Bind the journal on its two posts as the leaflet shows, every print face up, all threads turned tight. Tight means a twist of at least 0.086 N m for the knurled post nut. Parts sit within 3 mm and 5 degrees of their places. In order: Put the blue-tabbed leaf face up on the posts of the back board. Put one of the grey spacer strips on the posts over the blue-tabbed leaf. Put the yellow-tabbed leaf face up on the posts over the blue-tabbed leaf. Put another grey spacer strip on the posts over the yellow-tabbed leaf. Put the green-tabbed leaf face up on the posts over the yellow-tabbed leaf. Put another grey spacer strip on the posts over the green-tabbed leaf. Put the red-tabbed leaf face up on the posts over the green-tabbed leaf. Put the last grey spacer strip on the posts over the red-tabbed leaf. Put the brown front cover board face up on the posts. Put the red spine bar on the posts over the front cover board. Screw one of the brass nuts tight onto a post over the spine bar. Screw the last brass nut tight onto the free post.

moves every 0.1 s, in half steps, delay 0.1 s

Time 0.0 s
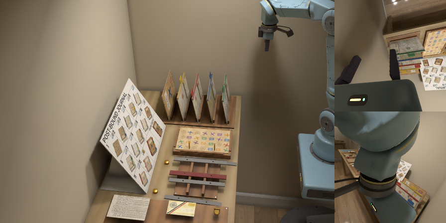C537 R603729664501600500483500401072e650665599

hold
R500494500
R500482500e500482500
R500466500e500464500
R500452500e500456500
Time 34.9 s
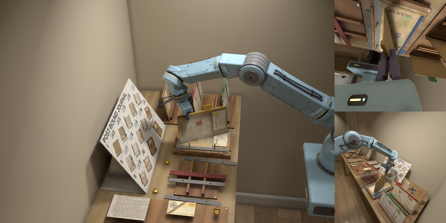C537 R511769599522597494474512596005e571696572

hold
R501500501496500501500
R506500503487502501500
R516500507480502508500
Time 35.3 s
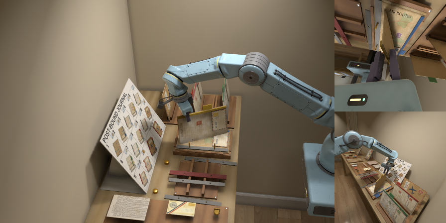C537 R511770599522597491474514595018e572696573

R531498509479506518500
R548494514481508530500
R562494517486508534500e582420540
R571496520489508534500
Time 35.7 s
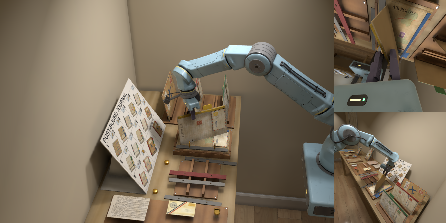C537 R518769601508597478475524594018e580687579

R575496522491508531500
R576496523493508527500
R573494523493508524500
R565496520491508528500
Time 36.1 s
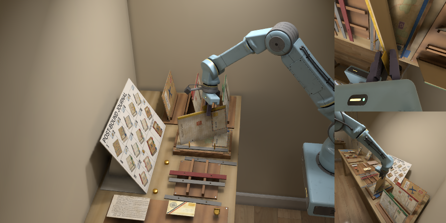C537 R534769605484594471475524594018e599673586

R554498517490510538500
R538496513487510544500
R521496507487510544500e570500554
R511496506487512544500e565510557
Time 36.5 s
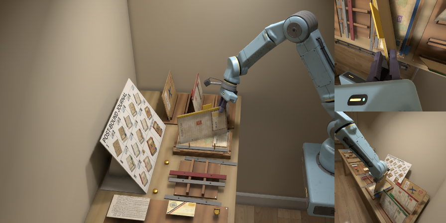C537 R546768608457584467474524594018e616667596

R507496504490512544500
R507496504494510545500
R506494503494508545500
R504494501497508545500
